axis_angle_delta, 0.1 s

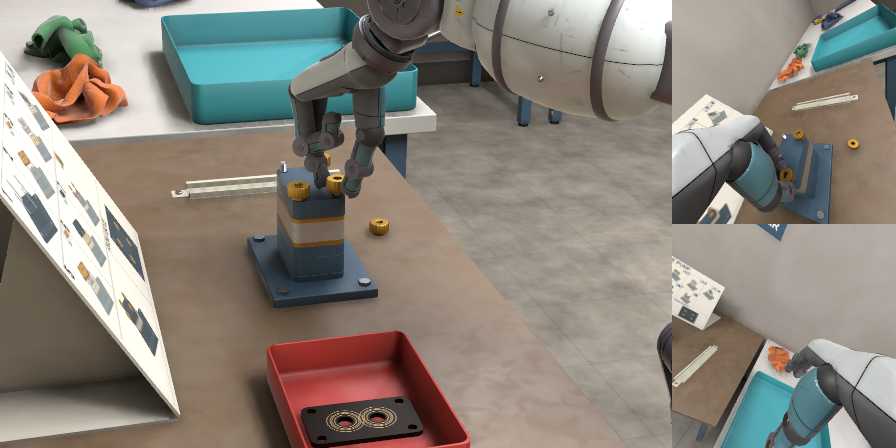R 544 -429 445, 0 0 -100, 100 0 0, 119, tips 21 -14 152, 30 130 154, 6 130 155. L 682 202 135, 1 1 -100, -71 70 0, 8, tips 22 -38 153, 23 -78 154, 9 -56 78. Camera 837 1342 585, -12 -91 -40, -99 13 1

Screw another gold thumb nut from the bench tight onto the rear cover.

right position: 0.1 0.0 0.0
left position: 0.1 -0.1 -0.2; rotation: -0.01 0.03 -1.00 19.9; gripper: 0.0; thumb: 0.2 -1.5 -0.4; index: 0.2 1.4 -0.4; middle: 0.0 0.0 0.0
